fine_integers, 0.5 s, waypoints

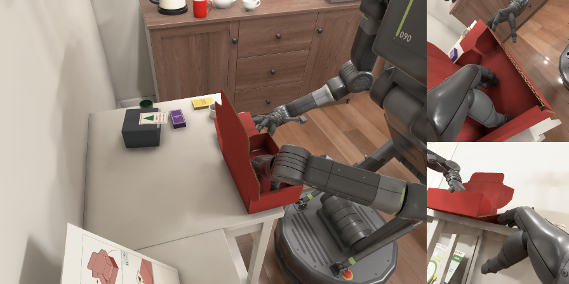R 369 -170 743, 63 68 -37, 47 4 88, 95, tips 15 -9 124, 21 102 125, 4 101 125, -12 103 122, -28 101 104. L 454 58 797, 6 0 -100, 4 100 0, 72, tips 15 -3 124, 20 -90 125, 4 -91 125, -13 -93 122, -27 -91 109. Base. Camera 736 518 1444, -20 -71 -68, -96 27 0
36898,-16961,74254,12257,20820,16092,9520,1471,-890,12365,2087,10193,12518,407,10065,12539,-1241,10301,12204,-2784,10121,10355,45430,5840,79680,625,30818,-37,7242,1524,-344,12435,2006,-9032,12474,392,-9140,12489,-1259,-9289,12193,-2669,-9058,10862,0,0,0

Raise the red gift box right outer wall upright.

38721,-17398,77908,9403,23386,15328,5959,1573,1906,12626,2052,8739,12759,410,9346,12536,-1260,9597,12202,-2791,9684,10597,45109,6033,78671,734,30899,28,7366,1466,-229,12437,2126,-9104,12492,403,-9146,12501,-1263,-9269,12194,-2806,-9367,10748,0,4,2
